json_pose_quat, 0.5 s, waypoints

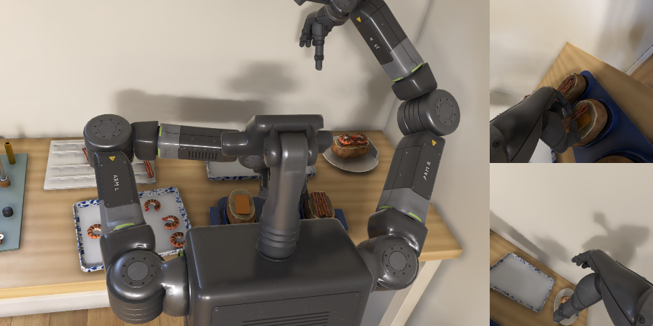R 560 -203 1227, 0 0 -100, 100 0 0, 96, tips 15 -12 123, 21 106 124, 4 106 125, -13 107 122, -28 104 102. L 363 -138 918, 22 -3 -98, 10 99 0, 6, tips 18 -30 107, 18 -60 108, 7 -44 67, -10 -41 59, -22 -40 54. Base. Camera -430 213 1732, 74 -22 -63, -19 -98 11
{"right": {"position": [0.560, -0.203, 1.227], "rotation": [0.002, -0.707, -0.707, 0.001], "gripper": 0.096, "thumb": [0.015, -0.012, 0.123], "index": [0.021, 0.106, 0.124], "middle": [0.004, 0.106, 0.125], "ring": [-0.013, 0.107, 0.122], "little": [-0.028, 0.104, 0.102]}, "left": {"position": [0.363, -0.138, 0.918], "rotation": [0.110, 0.051, 0.993, -0.007], "gripper": 0.006, "thumb": [0.018, -0.030, 0.107], "index": [0.018, -0.060, 0.108], "middle": [0.007, -0.044, 0.067], "ring": [-0.010, -0.041, 0.059], "little": [-0.022, -0.040, 0.054]}, "base": [0.000, 0.000, 0.000]}

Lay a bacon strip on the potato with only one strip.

{"right": {"rotation": [0.001, -0.707, -0.707, 0.001]}, "left": {"position": [0.364, -0.137, 0.928], "gripper": 0.010, "thumb": [0.018, -0.029, 0.106], "index": [0.017, -0.066, 0.108], "middle": [0.006, -0.044, 0.073], "ring": [-0.010, -0.041, 0.063], "little": [-0.021, -0.040, 0.057]}}
